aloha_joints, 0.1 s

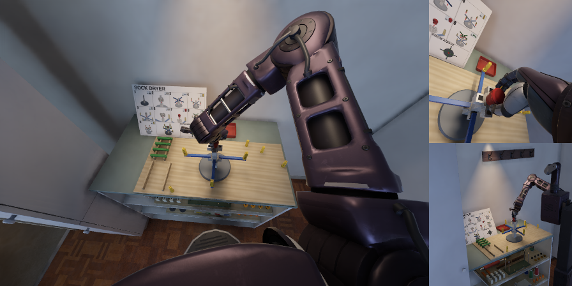R joints 113 14 -138 116 65 -70 145, 473 -88 238, 0 0 -100, 79 -61 0, 33, tips 11 16 104, 21 62 106, 6 61 105, -8 35 48, -18 35 43. Torso joints 896. Base. Camera 123 -16 708, 59 -12 -80, -20 -98 0
[1.966, 0.246, -2.416, 2.022, 1.129, -1.230, 2.530, 0.41, 0.011, 0.016, 0.104, 0.021, 0.062, 0.106, 0.006, 0.061, 0.105, -0.008, 0.035, 0.048, -0.018, 0.035, 0.043, 0.896, 0.000, 0.000, 0.000]

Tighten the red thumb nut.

[1.930, 0.443, -2.384, 2.129, 0.813, -1.114, 2.177, 0.53, 0.013, 0.012, 0.104, 0.020, 0.068, 0.106, 0.005, 0.067, 0.105, -0.008, 0.034, 0.052, -0.018, 0.033, 0.048, 0.897, 0.000, 0.000, 0.000]
